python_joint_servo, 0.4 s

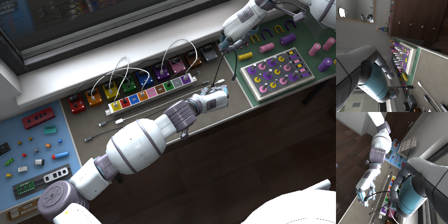R joints 122 63 -109 105 130 -66 -57, 587 -251 424, 0 0 -100, 1 100 0, 0, tips 24 51 134, 28 67 136, 9 56 79. L joints 60 28 -77 112 39 -33 -36, 572 -208 179, 67 -35 -65, 34 93 -16, 14, tips 21 -34 153, 23 -82 155, 8 -55 93. Torso joints 557. Base. Camera 148 151 1299, 34 -14 -93, -39 -92 0
right.servo_j([2.137, 1.104, -1.910, 1.834, 2.269, -1.146, -0.990])
right.gripper.move(0.000)
right.move_thumb(0.024, 0.051, 0.134)
right.move_index(0.028, 0.067, 0.136)
right.move_middle(0.009, 0.056, 0.079)
left.servo_j([1.053, 0.481, -1.343, 1.957, 0.679, -0.578, -0.637])
left.gripper.move(0.014)
left.move_thumb(0.021, -0.034, 0.153)
left.move_index(0.023, -0.082, 0.155)
left.move_middle(0.008, -0.055, 0.093)
torso.move(0.557)
base.move(0.000, 0.000, 0.000)

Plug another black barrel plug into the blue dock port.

right.move_thumb(0.025, 0.062, 0.128)
right.move_index(0.029, 0.056, 0.130)
right.move_middle(0.008, 0.056, 0.079)
left.servo_j([1.056, 0.433, -1.374, 1.846, 0.695, -0.513, -0.676])
left.move_thumb(0.022, -0.034, 0.154)
left.move_index(0.023, -0.081, 0.155)
